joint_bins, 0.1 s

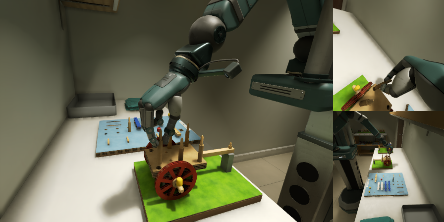R joints -100 43 95 5 0, -61 627 167, 0 0 -100, -17 99 0, 2, tips 16 34 124, 16 57 125, 7 45 63. Torso joints 708. Base. Camera -350 731 326, 88 -36 -30, -36 -93 5

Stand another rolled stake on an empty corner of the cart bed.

128 129 127 129 128 0 128 128 128 128 128 128 128 128 128 128 128 128 128
